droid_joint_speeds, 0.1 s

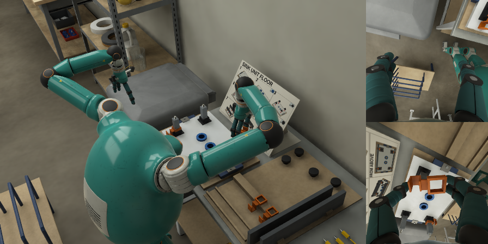R joints 110 55 -81 98 -70 89 49, 453 -114 1047, -6 0 -100, -96 -29 5, 69, tips 0 -43 145, 12 43 146, -12 43 146. L joints 101 135 -78 131 -66 93 -71, 221 454 1076, 0 0 -100, 0 -100 0, 126, tips 0 75 145, 12 -74 147, -12 -74 147. Torso joints 472. Base. Camera -445 -988 2158, 44 63 -64, 77 -63 -9

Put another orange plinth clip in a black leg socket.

[0.04, -0.25, -0.10, -0.34, 0.06, -0.03, 0.93, 0.57, 0.000, 0.000, 0.000, 0.000, 0.000, 0.000, 0.000, 0.000, 0.000, 0.00, 0.00, -0.01, 0.00, 0.00, 0.00, 0.00, 0.00, 0.000, 0.000, 0.000, 0.000, 0.000, 0.000, 0.000, 0.000, 0.000, 0.001, 0.000, 0.000, 0.00]
